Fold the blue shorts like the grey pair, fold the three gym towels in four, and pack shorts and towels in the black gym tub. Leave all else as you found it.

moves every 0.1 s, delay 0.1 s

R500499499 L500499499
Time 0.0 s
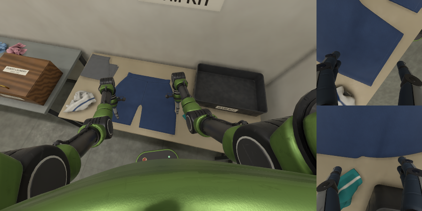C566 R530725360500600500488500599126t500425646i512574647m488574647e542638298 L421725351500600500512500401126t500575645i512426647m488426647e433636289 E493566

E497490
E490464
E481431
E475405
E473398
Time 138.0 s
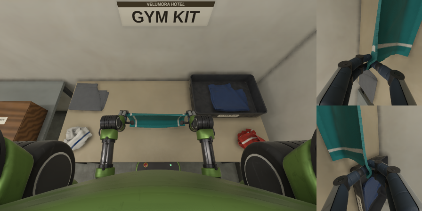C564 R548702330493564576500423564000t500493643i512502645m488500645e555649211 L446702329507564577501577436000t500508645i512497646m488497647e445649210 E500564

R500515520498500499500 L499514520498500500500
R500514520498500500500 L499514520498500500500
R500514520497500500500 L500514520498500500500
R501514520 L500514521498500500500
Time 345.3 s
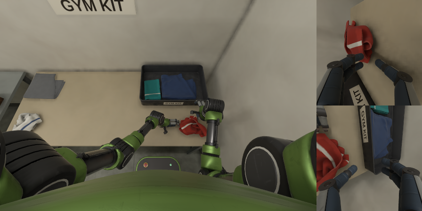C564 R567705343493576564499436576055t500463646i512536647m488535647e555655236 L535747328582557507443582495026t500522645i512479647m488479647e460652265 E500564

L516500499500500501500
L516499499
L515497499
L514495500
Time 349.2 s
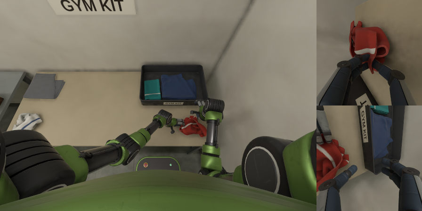C564 R567705343493576564499436576055t500463646i512536647m488535647e555655236 L547745328581558507442582495000t500509645i512494647m488495647e466650269 E500564

L498489499501500499500
L497483500501499498500
L496479500501498497500
L495473500500498497500
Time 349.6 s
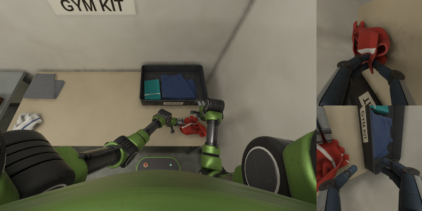C564 R567705343493576564499436576055t500463646i512536647m488535647e555655236 L546741328582557508443582495000t500509645i512494647m488495647e464651267 E500564

L494468501500498497500
L492463502501497496500
L490460503501495495500
L487456503501493495500
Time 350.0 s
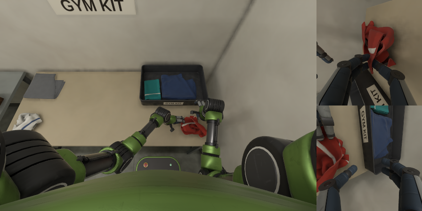C564 R567705343493576564499436576055t500463646i512536647m488535647e555655236 L545730329584554511447584494000t500509645i512494647m488495647e459653261 E500564

L485452503502492494500
L481449504502491494500
L478449504502491494500
L476449505502490494500
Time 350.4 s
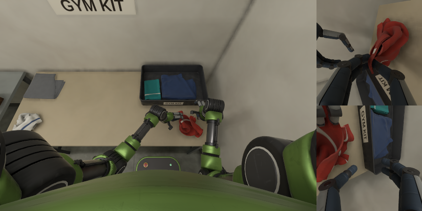C564 R567705343493576564499436576055t500463646i512536647m488535647e555655236 L539714331585548520453588490000t500509645i512494647m488495647e452655252 E500564

L474450505502490494500
L473451506502490493500
L471452506502491494500
L470453506502491494500
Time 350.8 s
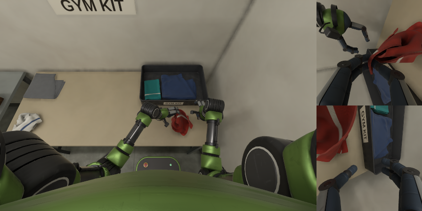C564 R567705343493576564499436576055t500463646i512536647m488535647e555655236 L530697333585542531460591487000t500508645i512495647m488495647e446656244 E500564

L470454506502490494500
L470455506502490494500
L469456506502490494500
L469455508503490495500
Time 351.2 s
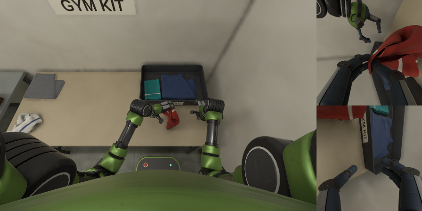C564 R567705343493576564499436576055t500463646i512536647m488535647e555655236 L520681336584536542468593485000t500508645i512495647m488495647e443655238 E500564

L469456508503489495500
L468455509503489496500
L467456509503489496500
L465456509504489496500
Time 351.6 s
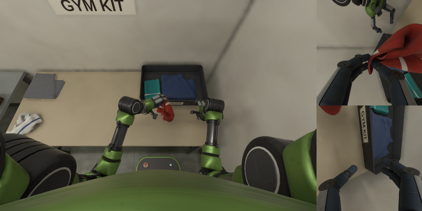C564 R567705343493576564499436576055t500463646i512536647m488535647e555655236 L509666339579530553475595484000t500508645i512495647m488495647e443655234 E500564

L465457509504489496500
L463458510503488496500
L463460510503488496500
L461462511503488496500
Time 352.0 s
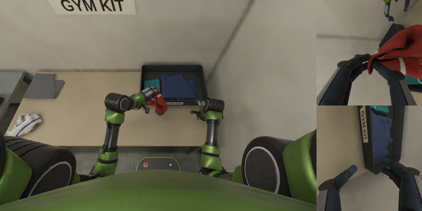C564 R567705343493576564499436576055t500463646i512536647m488535647e555655236 L497651343573525564481597484000t500508645i512495647m488495647e444655232 E500564

L461464510504489496500
L460466510504489496500
L459469510503488496500
L457472510503487497500
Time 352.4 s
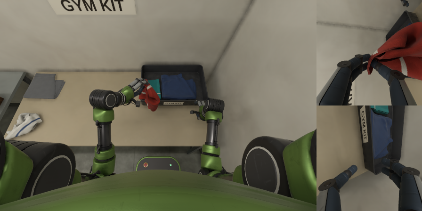C564 R567705343493576564499436576055t500463646i512536647m488535647e555655236 L485640347566520573487598486000t500508645i512495647m488495647e446655234 E500564

L456474509502485498500
L457477509502485499500
L459480508502485499500
L463483507502487499500
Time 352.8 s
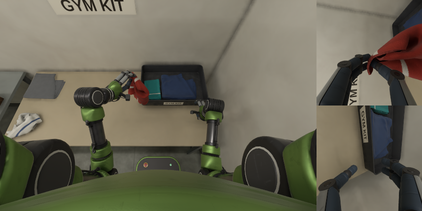C564 R567705343493576564499436576055t500463646i512536647m488535647e555655236 L470631351553516583491599486000t500508645i512495647m488495647e447655237 E500564

L466486506501488499500
L471489505501490500500
L475491504501492500500
L480493503501493500500
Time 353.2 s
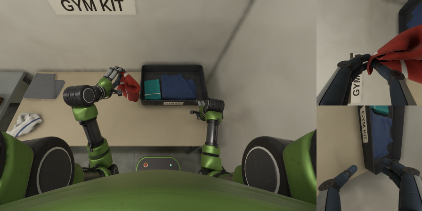C564 R567705343493576564499436576055t500463646i512536647m488535647e555655236 L456626354540514591494599487000t500508645i512495647m488495647e447656240 E500564

L484495502501495500500
L490497501
L495498499500498500500
L499499499
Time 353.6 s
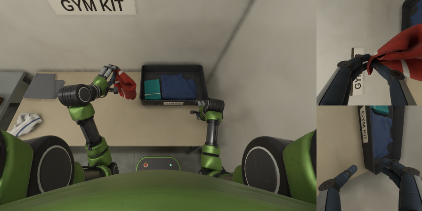C564 R567705343493576564499436576055t500463646i512536647m488535647e555655236 L451624355535514593495599487000t500508645i512495647m488495647e447656242 E500564

hold
hold
hold
hold
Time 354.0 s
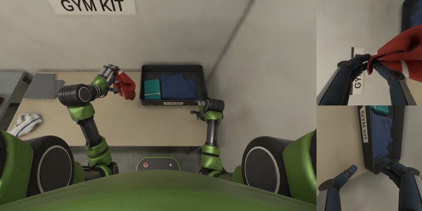C564 R567705343493576564499436576055t500463646i512536647m488535647e555655236 L451624355534514593495599487000t500508645i512495647m488495647e447656242 E500564

L501499498
hold
hold
hold
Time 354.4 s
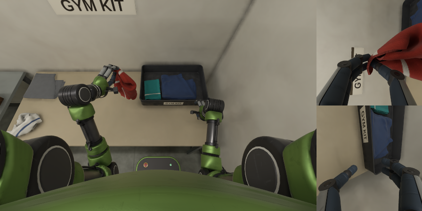C564 R567705343493576564499436576055t500463646i512536647m488535647e555655236 L451624355534514593495599487000t500508645i512495647m488495647e447656242 E500564

hold
hold
hold
hold
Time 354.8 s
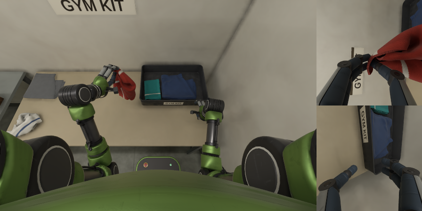C564 R567705343493576564499436576055t500463646i512536647m488535647e555655236 L451624355534514593495599487000t500508645i512495647m488495647e447656242 E500564

hold
hold
hold
hold
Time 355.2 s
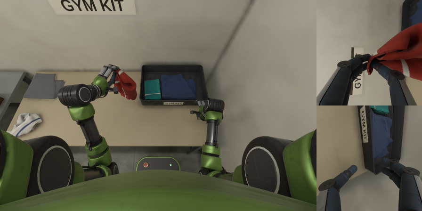C564 R567705343493576564499436576055t500463646i512536647m488535647e555655236 L451624355534514593495599487000t500508645i512495647m488495647e447656242 E500564

hold
hold
hold
hold
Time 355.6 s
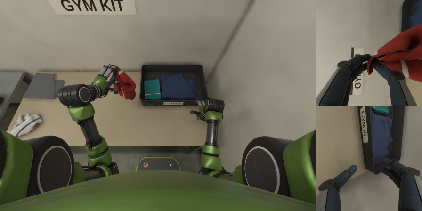C564 R567705343493576564499436576055t500463646i512536647m488535647e555655236 L451624355534514593495599487000t500508645i512495647m488495647e447656242 E500564

hold
hold
hold
hold
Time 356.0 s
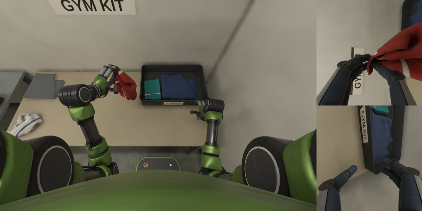C564 R567705343493576564499436576055t500463646i512536647m488535647e555655236 L451624355534514593495599487000t500508645i512495647m488495647e447656242 E500564

hold
hold
hold
hold
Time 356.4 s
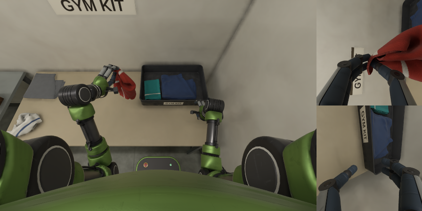C564 R567705343493576564499436576055t500463646i512536647m488535647e555655236 L451624355534514593495599487000t500508645i512495647m488495647e447656242 E500564

hold
hold
hold
hold
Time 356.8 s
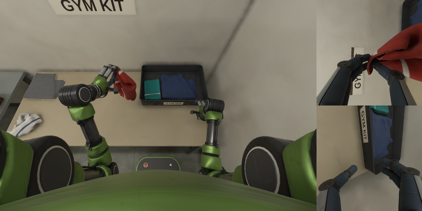C564 R567705343493576564499436576055t500463646i512536647m488535647e555655236 L451624355534514593495599487000t500508645i512495647m488495647e447656242 E500564

hold
hold
hold
hold
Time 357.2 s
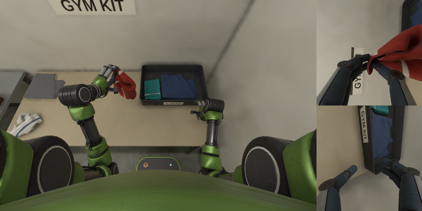C564 R567705343493576564499436576055t500463646i512536647m488535647e555655236 L451624355534514593495599487000t500508645i512495647m488495647e447656242 E500564

hold
hold
hold
hold
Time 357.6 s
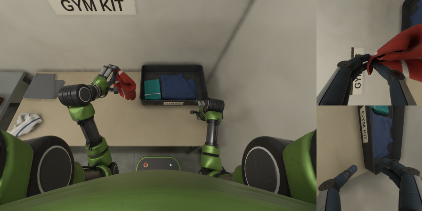C564 R567705343493576564499436576055t500463646i512536647m488535647e555655236 L451624355534514593495599487000t500508645i512495647m488495647e447656242 E500564

hold
L498500499500498500500t500470482i500523487m500524486
L496500499500495500500t500475486i500519490m500520489
L493501500501491499500t500481491i500514493m500515493
L490501501501488500500t500486494i500510495m500511495
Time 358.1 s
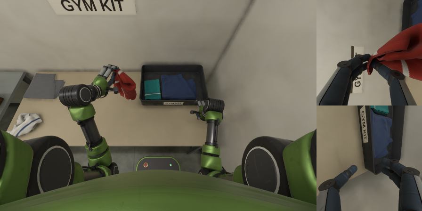C564 R567705343493576564499436576055t500463646i512536647m488535647e555655236 L450624355531514594496599487000t500508645i512495647m488495647e447656242 E500564

L487501502500484500500t500489496i500508497m500509496
L485501502500481500500t500490496i500507497m500508496
L484502502500479500500t500492497i500506497m500507497
L484502502500479500500t500493497i500506497m500507497
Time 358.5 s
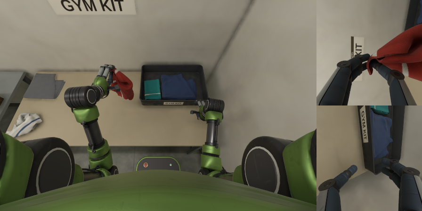C564 R567705343493576564499436576055t500463646i512536647m488535647e555655236 L445625356513514598498599486000t500509646i512494647m488494647e447656239 E500564

L483501503500479500500t500493498i500505498m500506498
L483501503500479500500t500494498
L483502503500479500500i500505498
L483502503501479500500m500506498
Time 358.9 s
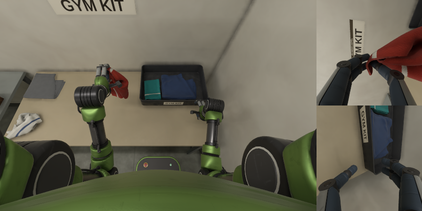C564 R567705343493576564499436576055t500463646i512536647m488535647e555655236 L439626358488514598502599486000t500509646i512493647m488494648e447655239 E500564

L483502503500479500500t500495498m500505498
L483501503500479500500i500504498
L483501504500479499500
L483502504500479500500
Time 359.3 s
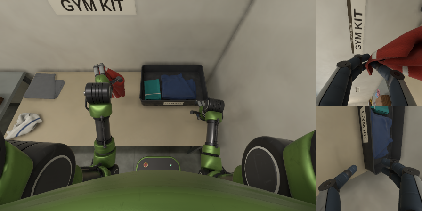C564 R567705343493576564499436576055t500463646i512536647m488535647e555655236 L432627359464514592505599487000t500509646i512493647m488494648e446656242 E500564

L483502504500479500500
L483502504500479500500i500504499
L485501503501481500500
L487501502500483500500
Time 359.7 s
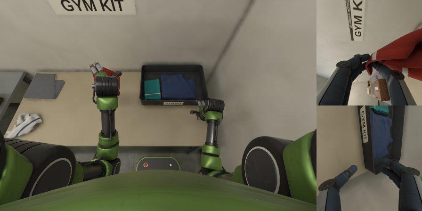C564 R567705343493576564499436576055t500463646i512536647m488535647e555655236 L426628361443514581508599489000t500509646i512493647m488494648e447656249 E500564

L490500501500487500500
L493500501500490500500
L495500500
hold
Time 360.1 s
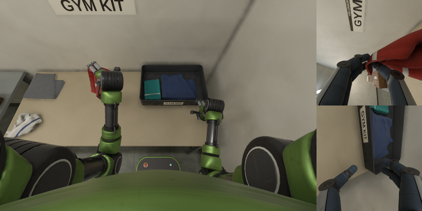C564 R567705343493576564499436576055t500463646i512536647m488535647e555655236 L422628361431514571510599490000t500509646i512493647m488494648e448655255 E500564

L499499499
hold
hold
hold
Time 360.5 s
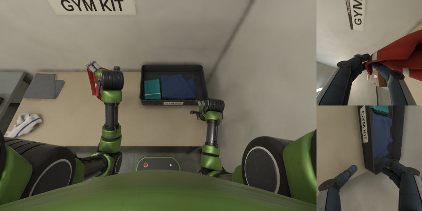C564 R567705343493576564499436576055t500463646i512536647m488535647e555655236 L422628361430514570510599490000t500509646i512493647m488494648e448655256 E500564

hold
hold
hold
hold
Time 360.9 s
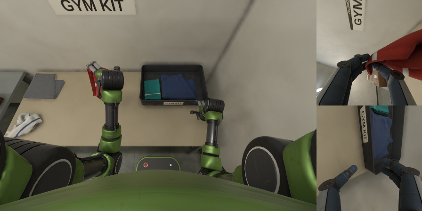C564 R567705343493576564499436576055t500463646i512536647m488535647e555655236 L422628361430514570510599490000t500509646i512493647m488494648e448655256 E500564

hold
hold
hold
hold
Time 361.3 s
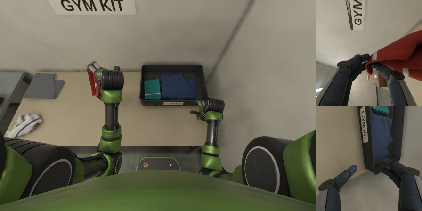C564 R567705343493576564499436576055t500463646i512536647m488535647e555655236 L422628361430514570510599490000t500509646i512493647m488494648e448655256 E500564

hold
hold
hold
hold
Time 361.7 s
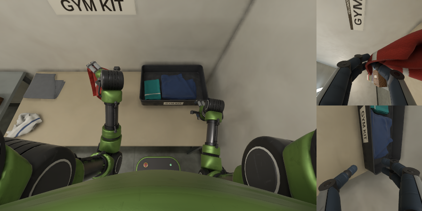C564 R567705343493576564499436576055t500463646i512536647m488535647e555655236 L422628361430514570510599490000t500509646i512493647m488494648e448655256 E500564

hold
hold
hold
hold
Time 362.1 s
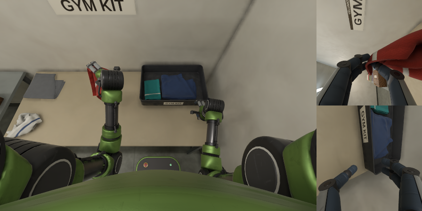C564 R567705343493576564499436576055t500463646i512536647m488535647e555655236 L422628361430514570510599490000t500509646i512493647m488494648e448655256 E500564

hold
hold
hold
hold
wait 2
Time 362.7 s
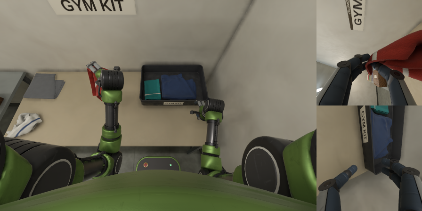C564 R567705343493576564499436576055t500463646i512536647m488535647e555655236 L422628361430514570510599490000t500509646i512493647m488494648e448655256 E500564

hold
hold
R499499499i500501500m500501500
R495498498500500502500t500495500i500505500m500506500
R489498497500500504500
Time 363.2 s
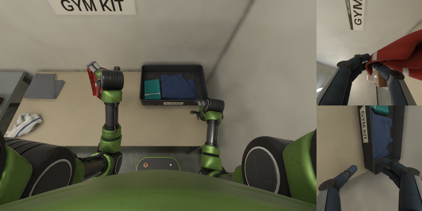C564 R567705343493576564499436576056t500463646i512536647m488536647e555655236 L422628361430514570510599490000t500509646i512493647m488494648e448655256 E500564

R481497496499500507500m500504500
R474495496499499509500i500502500
R467494495498499512500
R461493494498499515500i500501500
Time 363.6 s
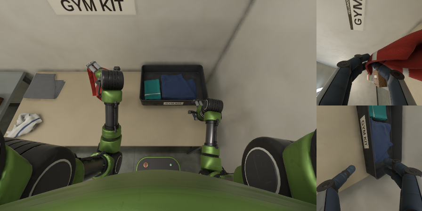C564 R561704342487576563504437577065t500458646i512540647m488540647e555655235 L422628361430514570510599490000t500509646i512493647m488494648e448655256 E500564

R454492493498499518500
R450491493498499519500
R447491493498499520500
R447491493498499520500
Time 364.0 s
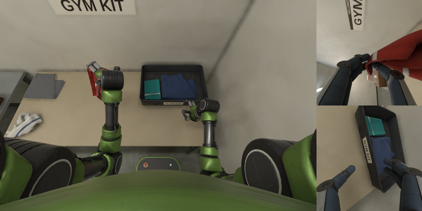C564 R545701340471573561516441579065t500458646i512541647m488540647e556655234 L422628361430514570510599490000t500509646i512493647m488494648e448655256 E500564

R447492493498499521500
R447492494498499521500
R447492494498499521500
R447492494498499521500
